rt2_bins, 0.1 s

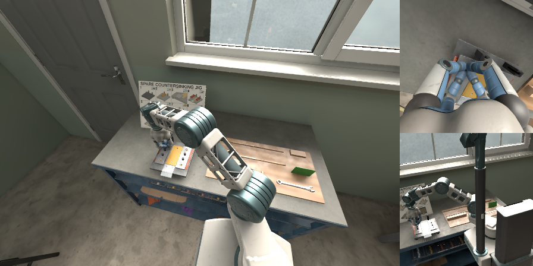R 474 489 60, 11 -4 -99, -36 -93 0, 5, tips 0 -12 157, 11 0 157, 0 12 157, -12 0 158. Base. Camera 16 182 728, 65 16 -74, 24 -97 0

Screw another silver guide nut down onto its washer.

0 128 128 128 128 129 127 255 128 128 128 128 128 128 128 128 128 128 128 128 128 128 128
